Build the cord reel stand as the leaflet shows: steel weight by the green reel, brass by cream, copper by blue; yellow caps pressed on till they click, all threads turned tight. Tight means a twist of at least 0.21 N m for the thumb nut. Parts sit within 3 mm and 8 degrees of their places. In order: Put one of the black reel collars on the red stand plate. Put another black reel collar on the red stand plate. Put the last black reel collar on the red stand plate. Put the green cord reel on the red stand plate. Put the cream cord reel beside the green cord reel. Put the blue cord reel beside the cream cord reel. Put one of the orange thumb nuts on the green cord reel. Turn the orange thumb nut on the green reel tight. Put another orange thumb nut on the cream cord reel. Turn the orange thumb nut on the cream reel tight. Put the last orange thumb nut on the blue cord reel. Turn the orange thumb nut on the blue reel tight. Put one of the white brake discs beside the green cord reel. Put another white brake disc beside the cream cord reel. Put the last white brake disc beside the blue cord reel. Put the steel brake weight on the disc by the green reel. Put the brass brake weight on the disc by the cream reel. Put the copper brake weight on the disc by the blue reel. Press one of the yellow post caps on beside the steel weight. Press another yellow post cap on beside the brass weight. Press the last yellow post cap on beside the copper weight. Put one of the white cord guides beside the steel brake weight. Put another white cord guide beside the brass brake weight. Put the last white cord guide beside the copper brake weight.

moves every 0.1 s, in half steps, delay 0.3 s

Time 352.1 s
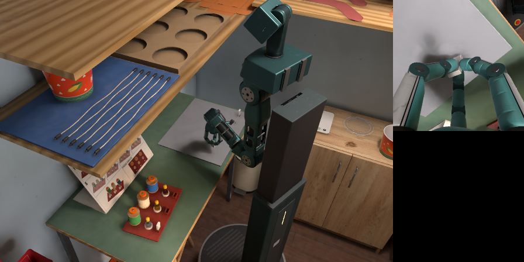C542 R521819585500600501477501403004t500489651i509505651m491505651e562780524

R467500437499464502500m511492493
R467500437499462502500m511492493
R464498437497462500500m511492493
R464498437497464500500m511492493
R464500437500464500500m511492493
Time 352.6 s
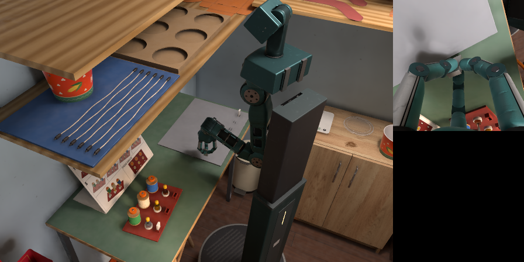C542 R511819568500600501511501401004t500489651i509505651m491505651e570779523

R464500437500464500500m511492493
R464498437497462500500m511492493
R464498437497462500500i491493495m511492493
R465500435499462502500i491493495m511492493
R465500435499464502500i491493495m511492493
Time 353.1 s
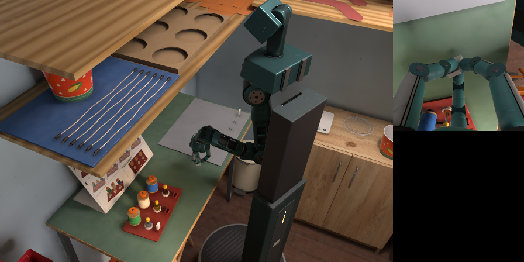C542 R502819551500600501545501410004t500489651i509505651m491505651e572779528

R464498437497464500500i490493494m511492493
R464498437498462499500t500507496i492494495m509493494
R464498437498462499500t500506497i494495496m507493495
R464498437497464500500i495496497m506494496
R464498437499464502500i493495496m508493495
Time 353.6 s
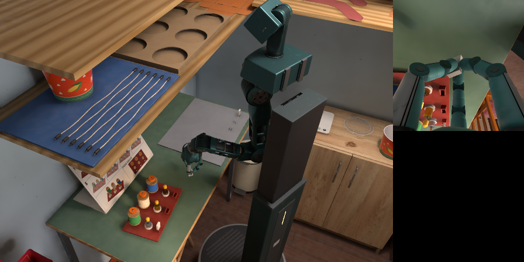C542 R492818534500600501573500431004t500489651i509505651m491505651e567780531

R467498437499462502500i494495496m507493495
R467500437499462502500t500506497i494495496m507493495
R464500437498462499500i494495496m507493495
R464500437498464499500t500507496i492494495m509492494
R464500437499464502500t500508496i491494495m510491493
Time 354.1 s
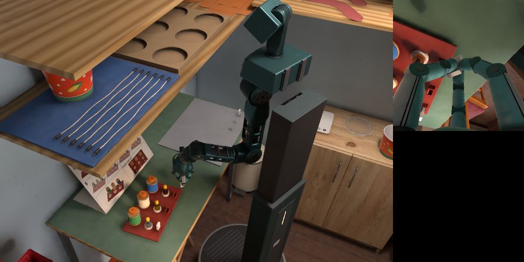C542 R483818517500600500592500460005t500489651i509505651m491505651e558781530

R467502437499462502500t500507496i493494495m509492494
R466502438499462502500t500506497i494495497m507493495
R468504442497466500500t500507496i493494495m508492494
R470506449498470499500t500508496i491494495m510491493
R480508463500478500500t500509496i491493494m510491493
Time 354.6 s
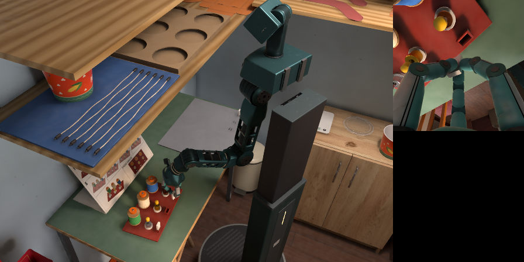C542 R473818500500600500600500494005t500489651i509505651m491505651e548780526

R488508479499488502500i491493495m510491493
R496506492t500507496i493494496m508492494
Rt500506497i495496497m506493495
Ri495496497m506493496
Ri495496497m506493496
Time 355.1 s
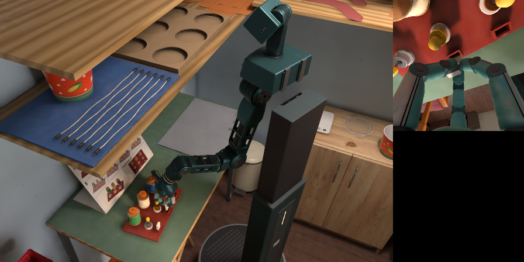C542 R467820488500600500598500517004t500489651i509505651m491505651e540779521

R500502500i495495497m507493496
R500504500501500498500i495496497m507493495
R500508500504498498500i495496497m507493495
R498506496511498495500i495496497m507493495
R497506493517500493500i495495497m507493495
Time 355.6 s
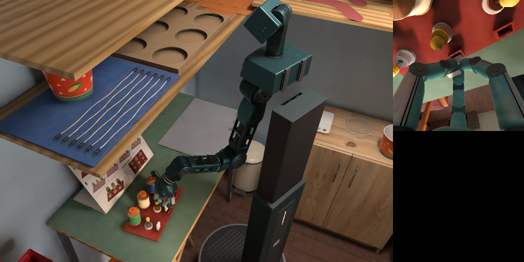C542 R466821488500600500598500518005t500489651i509505652m491505651e540779521

R497506493514500495500i495495497m506493495
R499508494i495495497m506493495
R500506497i495495497m506493496
R500502497i495495497m507493496
R502502501490500503500i495496497m507493496
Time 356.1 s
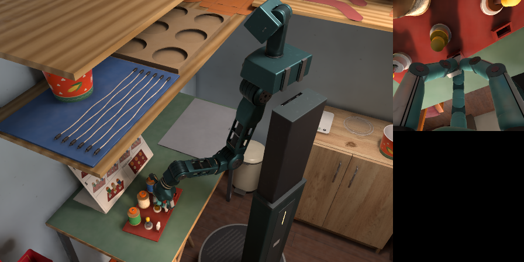C542 R466822487504600509598494519005t500489651i509505652m491505651e537778518

R503506507481500506500i495496497m507493495
R503510512477500508500i495495497m507493495
R503510512477500508500i495495497m507493495
R503506510484500506500i495495497m506493495
Ri495495497m506493495
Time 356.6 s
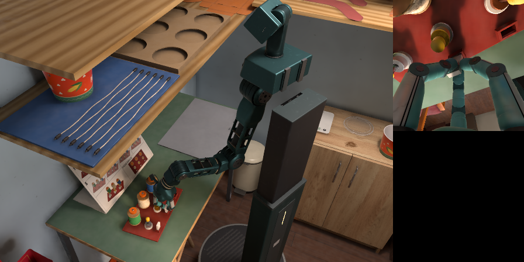C542 R466824487503600505598496519005t500489651i509505652m491505652e539779520

Ri495495497m506493495
Ri495495497m506493496
Ri495495497m506493496
R500506500i495495497m506493496
R502512501i495496497m507493496
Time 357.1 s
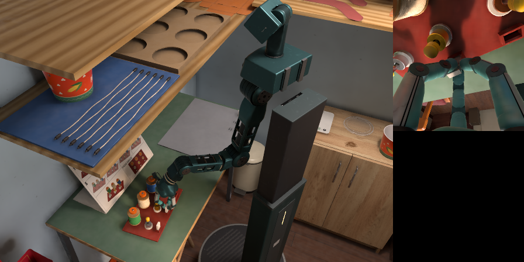C542 R466825488498600491598504519005t500489651i509505652m491505651e544780524

Ri495496497m507493496
Ri495496497m507493495
R500502500t500507496i494495496m508492494
Rt500506497i495496497m506493495
Rt500505498i496497498m505495497
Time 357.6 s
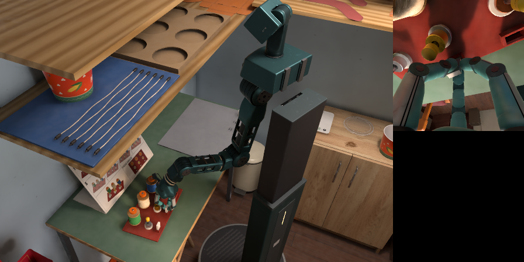C542 R466827488498600491598504519005t500489651i509505652m491505652e544780524

Rt500502499i499499499m502498499
R500500500t500499500i501500500m499500500
Rt500499500i501501500
R500498500t500498500i502501500m498501500
Rt500497500i502501500m498501500
Rt500494500i505503500m494503500
Rt500494501i506503501m494504501
Rt500495501
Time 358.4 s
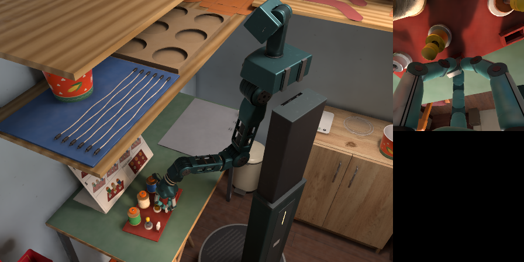C542 R467826488498600492598503519009t500487652i511506652m489506652e544780524

R500498500
R500482500i502501500
R500464500
R498442499503500500500
R500428500506500499500
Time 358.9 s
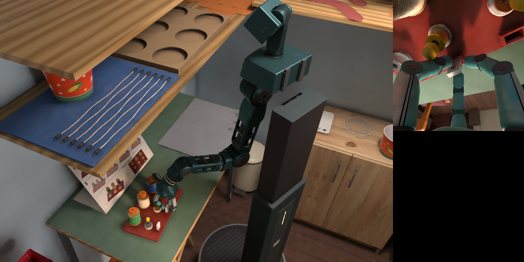C542 R467826488498600492598503519023t500480653i517510652m483510652e544780524

R500430500507500497500
R501442498508500496500
R498460499510500497500
R498476499508500499500
R500488500
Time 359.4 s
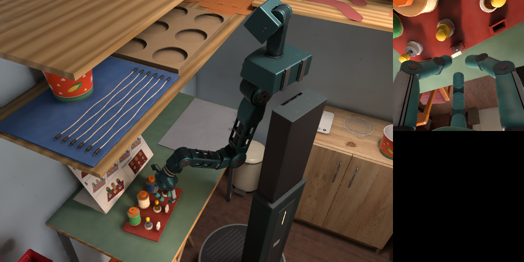C542 R467811489498600494598503519024t500480653i518510652m483510652e540779522

hold
hold
hold
B500500503
B500500511
B500500524
